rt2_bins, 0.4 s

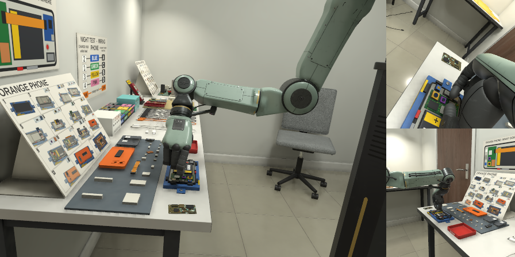R 253 408 31, 0 0 -100, -81 58 0, 4, tips 22 40 129, 24 72 131, 8 53 79, -13 50 70. Base. Camera -387 771 376, 82 -50 -27, -50 -86 8

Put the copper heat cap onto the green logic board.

0 181 129 136 128 128 86 234 128 128 128 128 129 128 128 128 132 128 128 132 128 128 128
